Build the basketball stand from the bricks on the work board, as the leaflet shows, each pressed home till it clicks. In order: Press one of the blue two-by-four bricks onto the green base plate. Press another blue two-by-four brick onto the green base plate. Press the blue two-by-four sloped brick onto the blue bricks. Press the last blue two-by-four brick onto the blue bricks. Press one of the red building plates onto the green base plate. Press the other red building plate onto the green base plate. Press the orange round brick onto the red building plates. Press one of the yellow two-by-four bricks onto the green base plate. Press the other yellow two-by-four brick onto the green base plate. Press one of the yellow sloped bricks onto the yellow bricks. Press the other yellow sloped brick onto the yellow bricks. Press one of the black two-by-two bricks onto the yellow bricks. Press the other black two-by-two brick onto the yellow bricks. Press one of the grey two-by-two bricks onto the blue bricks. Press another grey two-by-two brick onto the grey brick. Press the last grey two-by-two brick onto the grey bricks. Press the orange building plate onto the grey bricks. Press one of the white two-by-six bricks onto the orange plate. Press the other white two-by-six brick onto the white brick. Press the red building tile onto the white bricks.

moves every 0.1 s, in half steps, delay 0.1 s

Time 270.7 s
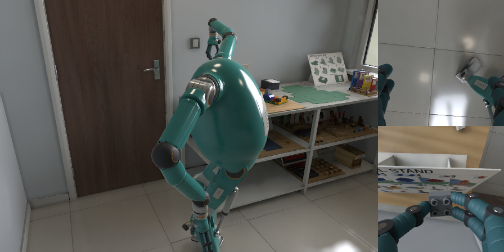C522 R543589798500600500419500442025t500479645i512521647m488521646e562552731 L515740500500600500456500590126t500575645i512426647m488426647e480619476

B465509525
B470508521
B476506517
B483505513
B489503508
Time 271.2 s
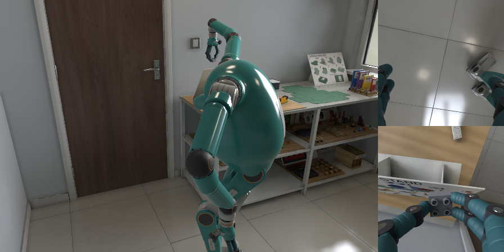C522 R542588789500600500424500435025t500479645i512521647m488521646e567552723 L539740490500600501449499586126t500575645i512426647m488426647e508619462

hold
B498499501
B496496500
Rt500527488i500475490m500477490 B491493500
B487490500
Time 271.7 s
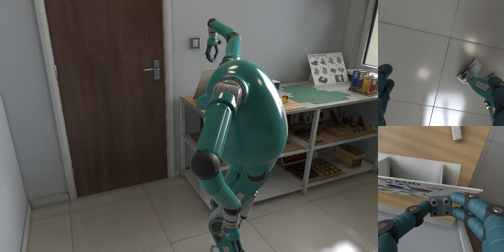C522 R542589789500600500425500434025t500478645i512521647m488521646e568552723 L542740490500600500448500586126t500575645i512426647m488426647e514619461

B483487500
B480484500
B477482500
B474479500
B471476500
